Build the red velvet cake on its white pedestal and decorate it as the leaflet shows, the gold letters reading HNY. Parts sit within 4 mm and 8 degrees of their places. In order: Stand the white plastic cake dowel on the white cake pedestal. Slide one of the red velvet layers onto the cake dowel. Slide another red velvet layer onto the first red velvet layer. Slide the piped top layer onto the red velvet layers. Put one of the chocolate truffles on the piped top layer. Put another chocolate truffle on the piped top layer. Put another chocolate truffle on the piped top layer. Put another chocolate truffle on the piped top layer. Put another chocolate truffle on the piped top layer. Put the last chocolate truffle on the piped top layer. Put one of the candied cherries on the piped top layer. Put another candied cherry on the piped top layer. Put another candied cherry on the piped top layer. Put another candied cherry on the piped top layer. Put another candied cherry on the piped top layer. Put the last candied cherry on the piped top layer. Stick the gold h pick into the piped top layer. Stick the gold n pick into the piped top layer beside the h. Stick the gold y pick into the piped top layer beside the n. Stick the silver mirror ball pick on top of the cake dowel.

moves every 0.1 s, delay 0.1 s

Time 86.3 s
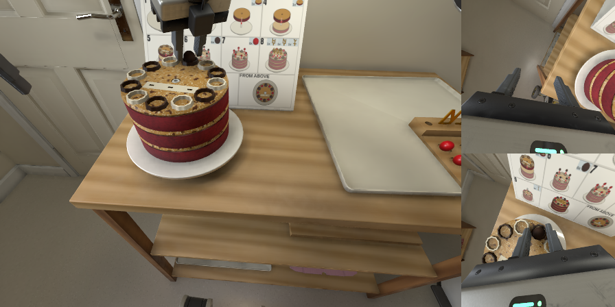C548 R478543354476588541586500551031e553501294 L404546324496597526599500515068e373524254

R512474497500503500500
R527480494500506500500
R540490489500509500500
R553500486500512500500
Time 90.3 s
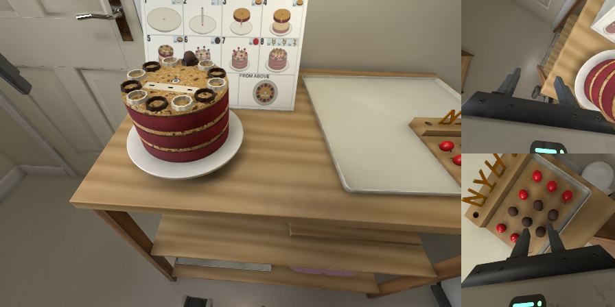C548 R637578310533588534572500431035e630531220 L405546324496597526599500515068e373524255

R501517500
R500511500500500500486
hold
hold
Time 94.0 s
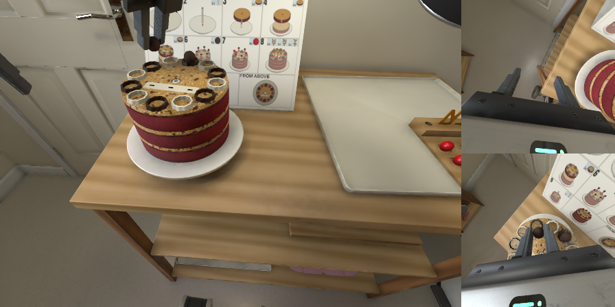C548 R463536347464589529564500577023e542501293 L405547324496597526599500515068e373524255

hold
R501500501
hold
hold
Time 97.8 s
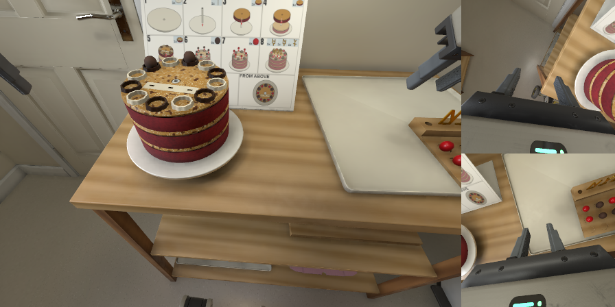C548 R586545323508588547598500482035e626513240 L405546324496597526599500515068e373525255

R567521486499516500500
R566524486499516499500
R564527486499516499500
R562530487500516499500
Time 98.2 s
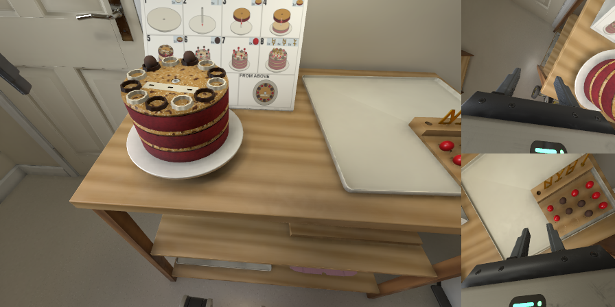C548 R615554317519588543591500459035e630525227 L405546324496597526599500515068e373524255

R560533487500516499500
R556535488500515500500
R551534489500513500500
R538527491500509499500
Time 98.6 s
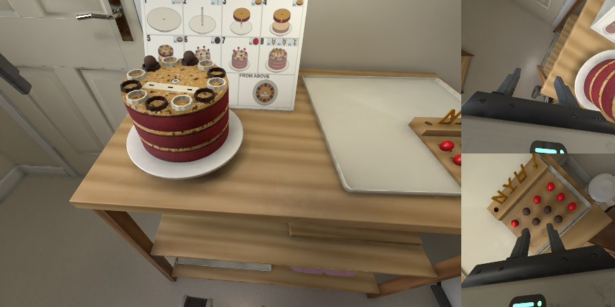C548 R640569312528589537579501439035e630531219 L405546324496597526599500515068e373524255

R523517495500505499500
R511508498
hold
hold
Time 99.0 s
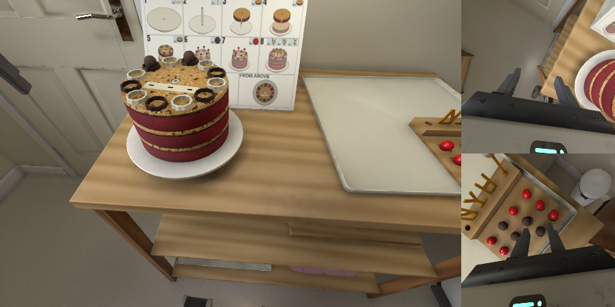C548 R649576309531588535575500434035e630532218 L405546324496597526599500515068e373524255

hold
R499504501
R500509501
R500515501
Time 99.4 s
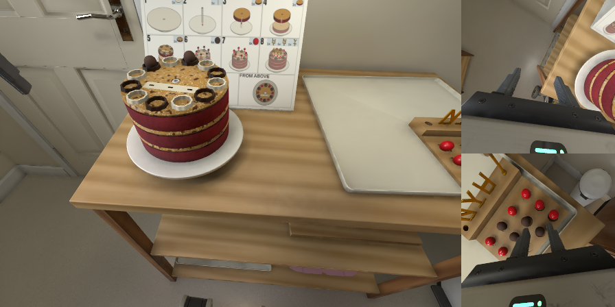C548 R649577310531588535575500434035e630532218 L405546324496597526599500515068e373524255

R500519501
R500516501
R500510500500500500486
R500505499
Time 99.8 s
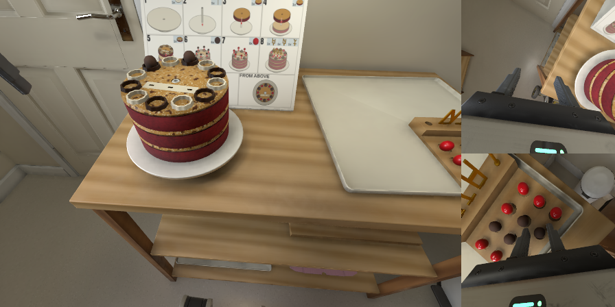C548 R649584310531588535575500434035e630532219 L405546324496597526599500515068e373524255

R500501500
hold
hold
hold
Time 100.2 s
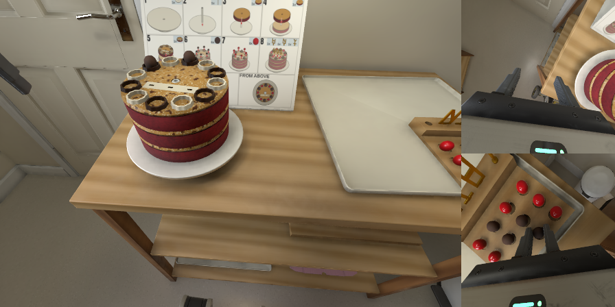C548 R649585310531588535575500434022e630532219 L405546324496597526599500515068e373524255

R500499500
R500494500
R498487500
R488479501500498500500
R476473503500494500500
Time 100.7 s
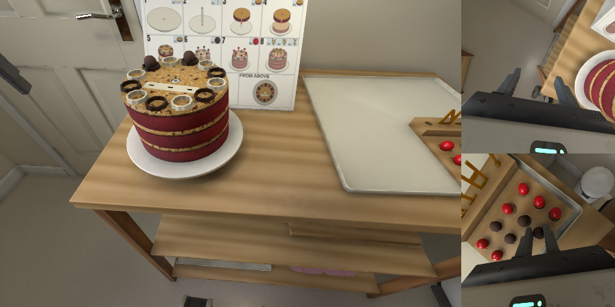C548 R648581310531588535575500434022e630531218 L405546324496597526599500515068e373524255

R460473506500490500500
R447475508500486500500
R440477508500483500500
R437477508500481500500
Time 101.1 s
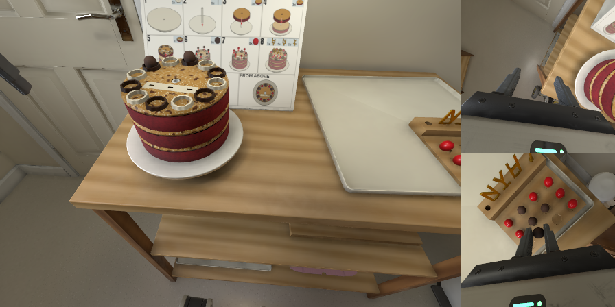C548 R629569313525588541586500448022e630530221 L405546324496597525599500515068e373524255

R436477508499481501500
R436477508499482501500e498480523
R436477507500483500500e497474526
R437475507500483500500e494471529
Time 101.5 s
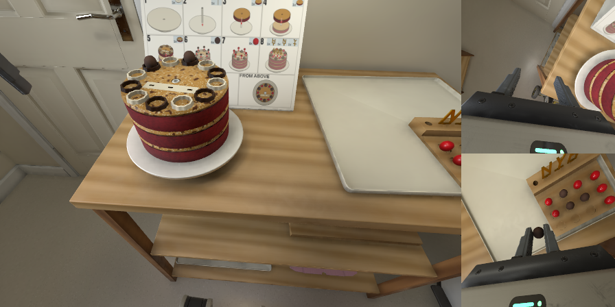C548 R604560315514588545596500471022e630525228 L405546324496597526599500515068e373525255

R437477507500482501500e490471532
R437477508500482501500
R436477507500483501500
R436477507500483501500
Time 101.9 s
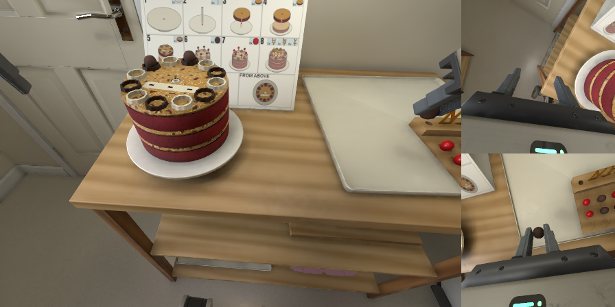C548 R577549318502588547600500497022e626512242 L405546324496597526599500515068e373524255

R436478507500482501500e475470535
R435479507500482500500e471470535
R435480507500482500500e467474535
R435482507500482501500e465479533
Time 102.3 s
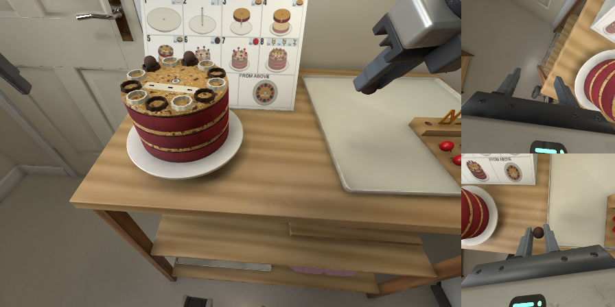C548 R545539322488588545596499527022e611496262 L405547324496597526599500515068e373525255

R434484507500482501500e462483532
R434486506500482501500e459487532
R434488506500481501500e457490530
R434491507501481501500
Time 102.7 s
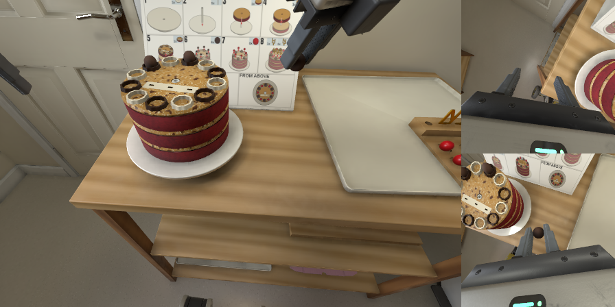C548 R516532324476589539585500552022e592489275 L405546324496597526599500515068e373524255

R433495507501482501500
R433499506500482500500
R434503506501481500500
R435507506501480501500
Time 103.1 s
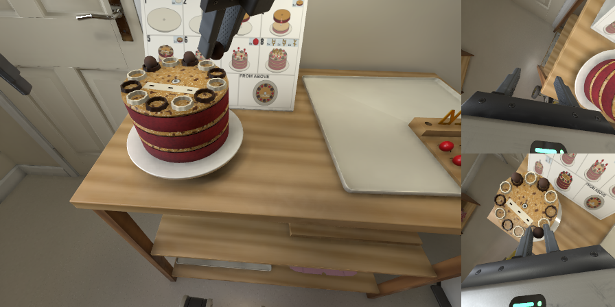C548 R490530326467589532570500571022e575489285 L405547324496597526599500515068e373525255

R438511506500482501500
R444514506500485501500
R459512505501489501500
R475508504501494500500
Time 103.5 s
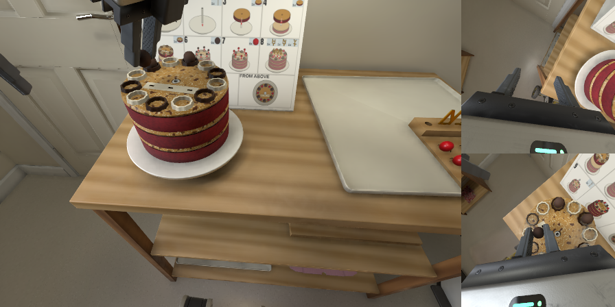C548 R460536328459589521546501589022e548498292 L405547324496597526599500515068e373525254

R489504503501498500500
hold
R501500502501500501500
R501500501
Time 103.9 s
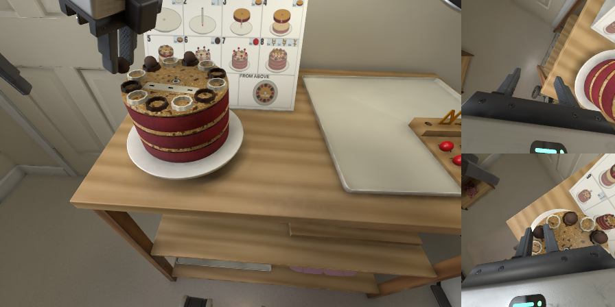C548 R455537329458589520543500590022e545499292 L405547324496597526599500515068e373525255

hold
hold
R501504500
R501508500
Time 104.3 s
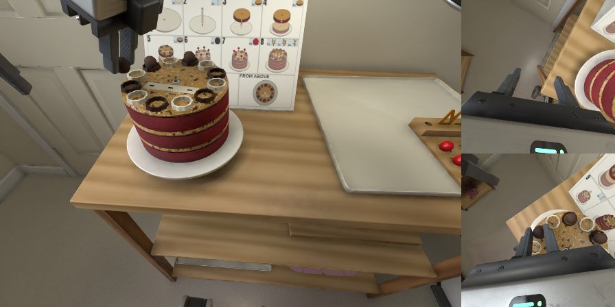C548 R455537329457588520543500590022e546499292 L405547324496597526599500515068e373525255

R501513500
R500515500
R500512500
R500507500500500500508
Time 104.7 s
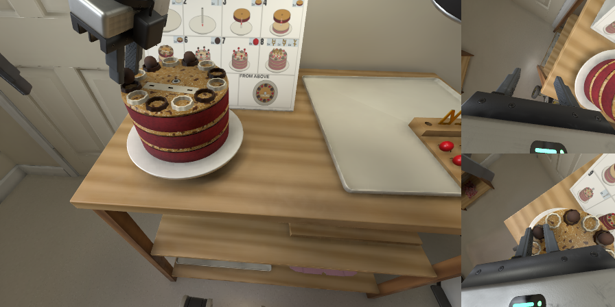C548 R456543329457588520543500590022e547501294 L405547324496597526599500515068e373525255

R500503500
R500500500
R501494500
R503487500
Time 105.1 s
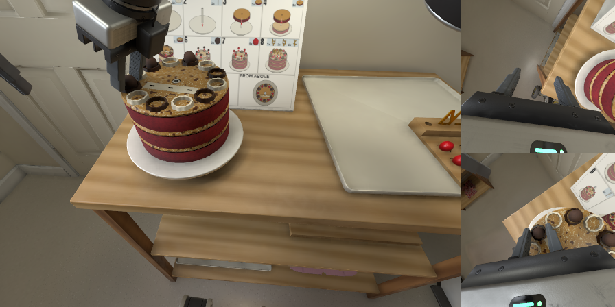C548 R456544329457588520543500590030e547502294 L405547324496597526599500515068e373525255

R512479499500503500500
R524474499500506500500
R541475499500511500500e535479490
R555481499500516500500e546479487
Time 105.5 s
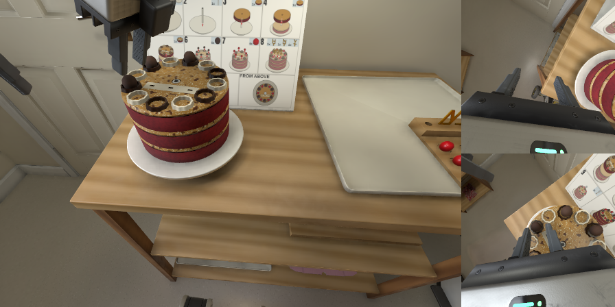C548 R461536329458588522547500588030e552497292 L405547324496597526599500515068e373525255

R563487499500519500500e552483484
R566493498499520499500e552487481
R567499498499521499500
R567503498499520499500
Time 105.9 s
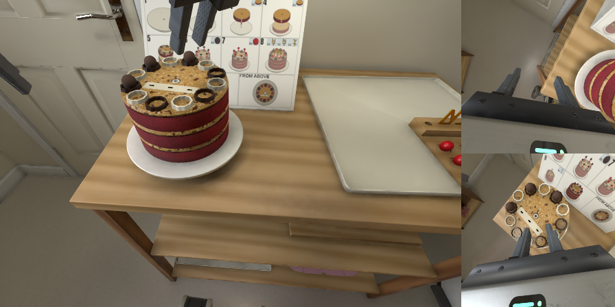C548 R487529328466588533569500573030e573489285 L405546324496597526599500515068e373525255

R568507498500520500500
R568511498500520500504
R566515498499519499500e541508472
R565517498499519499500e538510471
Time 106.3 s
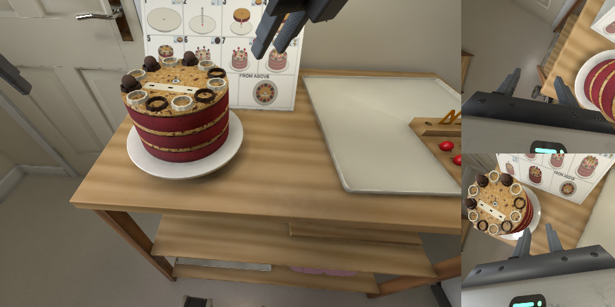C548 R521533327478588543589500545034e599491271 L404546324496597526599500515068e372525255

R565519497499519499500e537515471
R565521497500519499500e534519471
R564522497500519500500e531521470
R564522497500519500500e528523470
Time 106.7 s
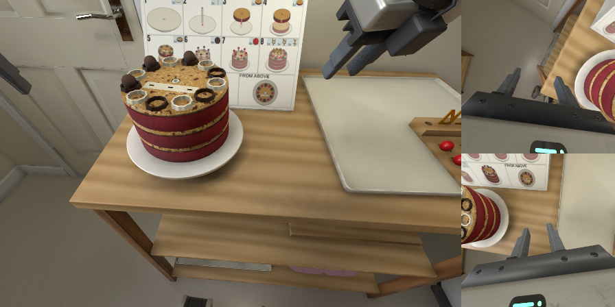C548 R546540326490588546598500522034e611497261 L404546324496597526599500515068e372525255

R564523497499518499500e524524471
R563524497499518499500e521525471
R563522497500519499500e518525471
R564521496500519500500e515524471
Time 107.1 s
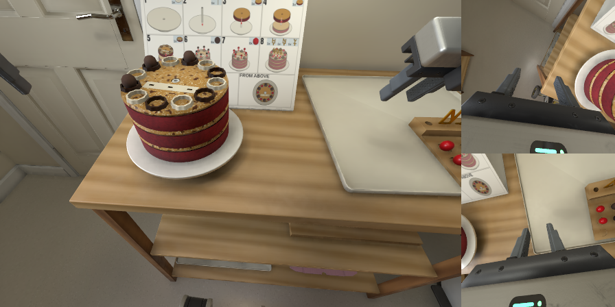C548 R577551325504588547599500490034e625510245 L405546324496597525599500515068e373524255

R565520496500519500500
R565520496500519499500
R564519496500519499500
R563518496500520499500
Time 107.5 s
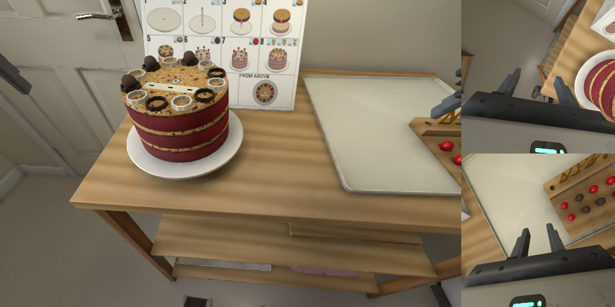C548 R606560323518588544592500462034e629520234 L405546324496597526599500515068e373525255

R560519496500518500500
R553521496500515500500
R541522497500511499500
R528521498500508499500
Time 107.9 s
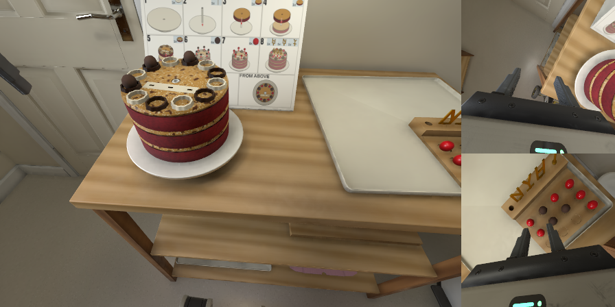C548 R628568321527588538581501442034e630524230 L405546324496597526599500515068e373525255

R516516499500505500500
R508510500
R503505500
hold
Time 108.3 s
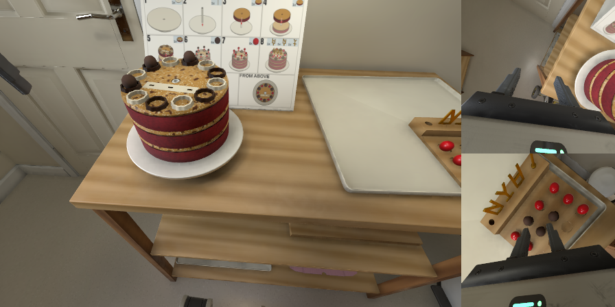C548 R637576321530589536576500435034e630526229 L405546324496597526599500515068e373524255

hold
R499504500
R499509500
R499515500
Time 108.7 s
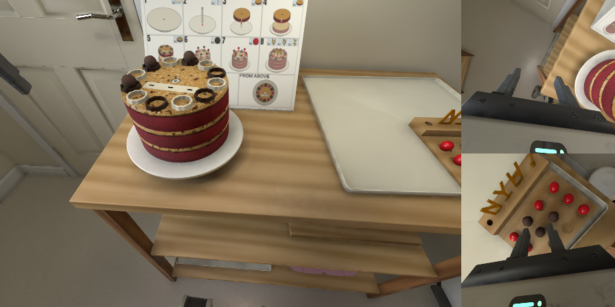C548 R637578321530588536576500435034e630526229 L405546324496597526599500515068e373524255

R499518500
R499516500
R500511500500500500486
hold
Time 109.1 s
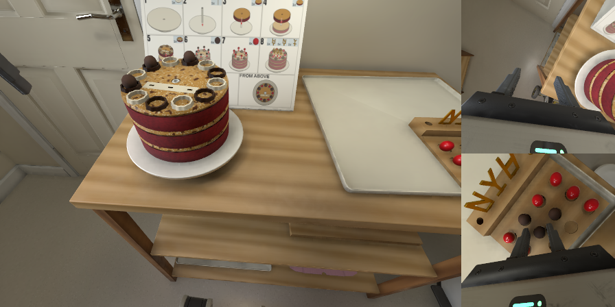C548 R637584321530588536576500435023e630527230 L405546324496597526599500515068e373524255

R500501500
hold
R500499500
R500494500
R498487500
R490476500500499500500
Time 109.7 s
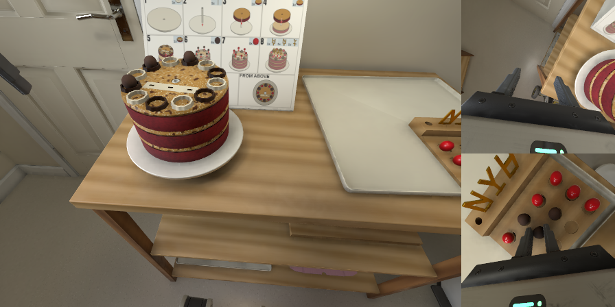C548 R637584321530588536576500435022e630527230 L405546324496597526599500515068e373524255

R480468500500496500500
R466464500500492500500
R454464500500488500500
R446467500500486500500
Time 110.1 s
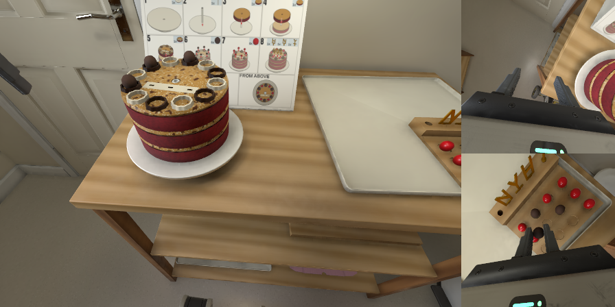C548 R625569321527588538582500442022e630525230 L405546324496597526599500515068e373525255

R442470500500485500500e497484513
R439473500500484500500
R438475500500484500500
R437479500499484500500
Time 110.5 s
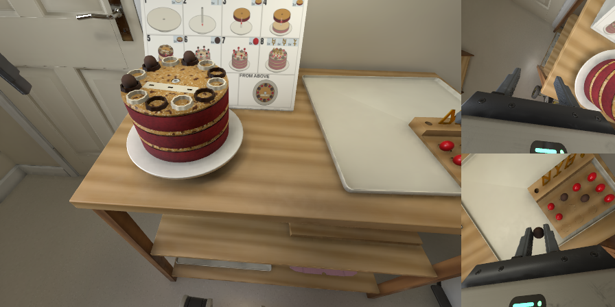C548 R599556320518588544593500463022e628517237 L405546324496597525599500515068e373524255

R436481500499484500500e489475527
R435484500500484501500e485472528
R434486499500483501500
R434489499500483501500
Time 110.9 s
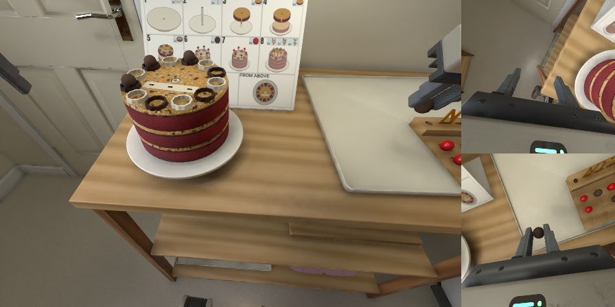C548 R575548320508588546599500483022e624509247 L405546324496597526599500515068e373524255

R433490499500483501500
R433491499500483500500e470476534
R433491499500483500500e466477533
R434490499500483501500e463482532
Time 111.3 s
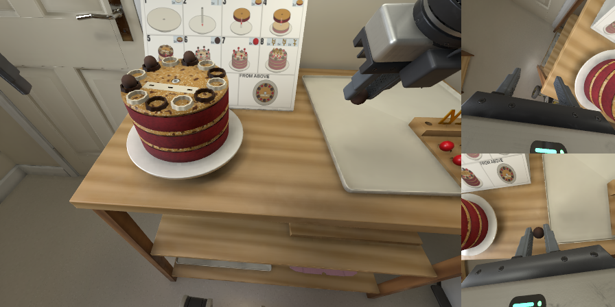C548 R546544319497588547600499509022e612498262 L405546324496597526599500515068e373524255

R434491499500483501500e460484530
R434490499500483501500e457486528
R434488499500483501500e455489525
R434487499500483501500
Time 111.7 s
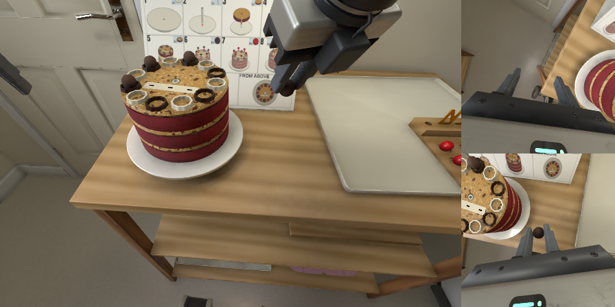C548 R513539318483589543593500537022e589489278 L405546324496597526599500515068e373525255

R434488498500482501500
R437490498500483501500
R442493499501486501500
R452500499501489500500
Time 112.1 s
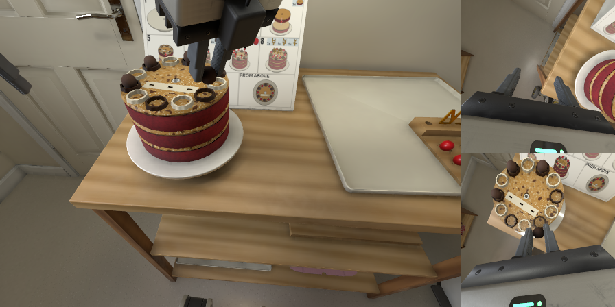C548 R485534317473589537581500559022e568488286 L405546324496597526599500515068e373524255

R463506499500491500500
R478508501500494501500
R489507501
hold
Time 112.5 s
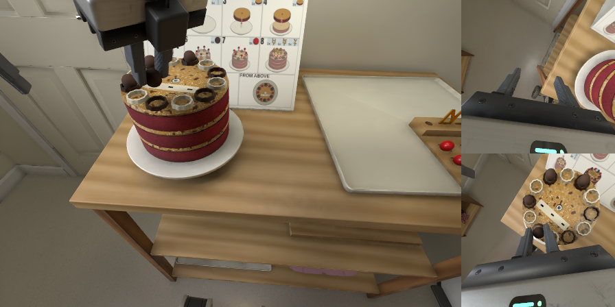C548 R471536317469589534574500568022e560490288 L405546324496597526599500515068e373524255

R499501500
hold
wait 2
R501503500
R501508500
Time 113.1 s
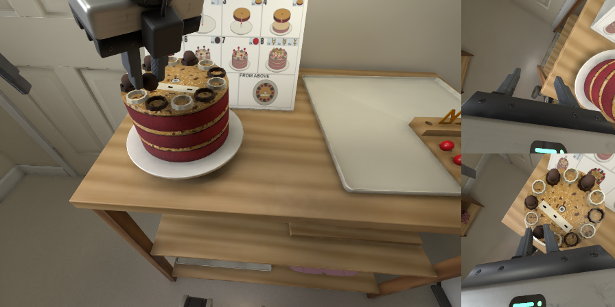C548 R470537317468588534573500568022e559491289 L405546324496597526599500515068e373524255

R500513500
R500514499
R501512499
R501507500500500500508
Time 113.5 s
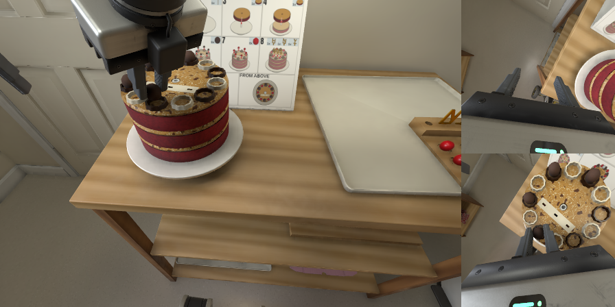C548 R470542317468588534573500568022e560493290 L405546324496597526599500515068e373524255

R500503500
hold
hold
R500499500
R500494500
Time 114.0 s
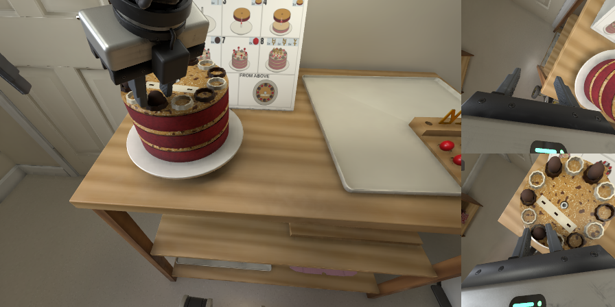C548 R470544317468588534573500568030e560493290 L405546324496597526599500515068e373524255

R501486500
R505478500500501500500e504489493
R512475501500503500500
R526481501500506500500
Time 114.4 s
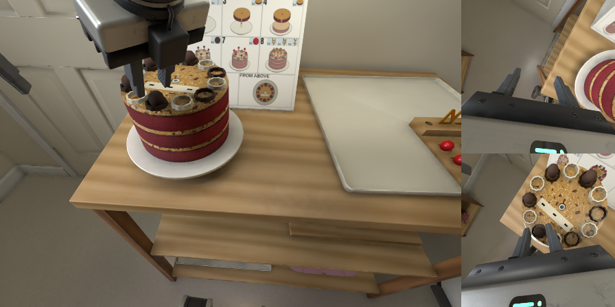C548 R471538317468588534574500568030e560490288 L405546324496597526599500515068e373524255

R541491502500509500500
R554502502500513500500
R562510502500516500500
R566514502500517500500
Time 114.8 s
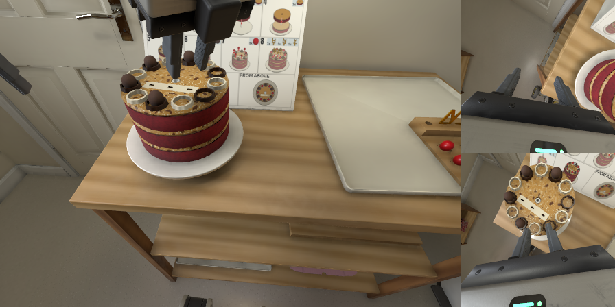C548 R488534317473588539582500557030e574488284 L405546324496597526599500515068e373524255

R568516502500517499500e549507478
R569516502499517499500e547509474
R569515502499517500500e546513471
R569514502500517500500
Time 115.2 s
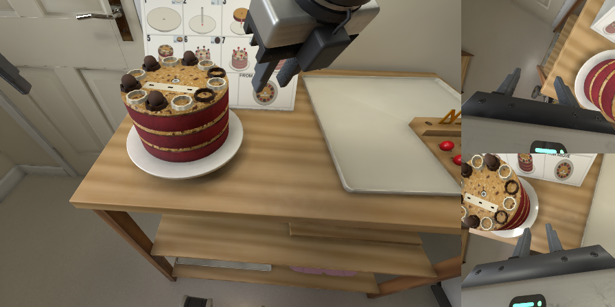C548 R518540318484588544594500534030e596491274 L405546324496597526599500515068e373524255

R569513502500517499504
R569512502500517499500
R569511502499517499500
R570512501499517499500e527523464
